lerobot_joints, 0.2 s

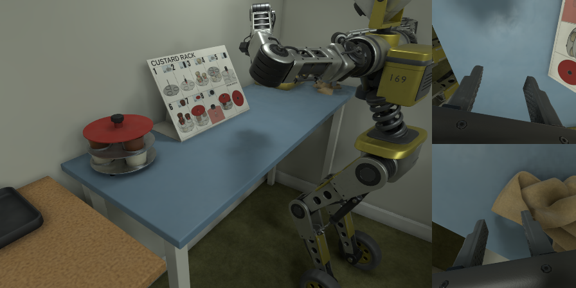R joints 118 77 -124 124 -89 81 -12, 341 -318 61, 0 0 -100, 84 -54 0, 44. L joints 134 85 -107 129 -65 98 -51, 298 295 202, 6 -17 -98, 98 -15 9, 53. Torso joints 351. Base. Camera -348 1077 463, 66 -59 -46, -66 -75 0
{"right_j1.pos": 117.6, "right_j2.pos": 76.8, "right_j3.pos": -123.7, "right_j4.pos": 124.5, "right_j5.pos": -88.5, "right_j6.pos": 81.2, "right_j7.pos": -11.6, "right_grip.pos": 40, "left_j1.pos": 133.8, "left_j2.pos": 85.1, "left_j3.pos": -106.9, "left_j4.pos": 129.4, "left_j5.pos": -65.4, "left_j6.pos": 98.2, "left_j7.pos": -51.1, "left_grip.pos": 49, "t1.pos": 351.2, "forward.pos": 0.0, "left.pos": 0.0, "turn_left.pos": 0.0}

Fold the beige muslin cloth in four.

{"right_j1.pos": 117.1, "right_j2.pos": 76.9, "right_j3.pos": -123.9, "right_j4.pos": 124.5, "right_j5.pos": -89.1, "right_j6.pos": 80.6, "right_j7.pos": -11.7, "right_grip.pos": 40, "left_j1.pos": 133.9, "left_j2.pos": 85.4, "left_j3.pos": -106.8, "left_j4.pos": 129.5, "left_j5.pos": -65.7, "left_j6.pos": 98.8, "left_j7.pos": -51.6, "left_grip.pos": 49, "t1.pos": 351.2, "forward.pos": 0.2, "left.pos": 0.0, "turn_left.pos": 0.0}
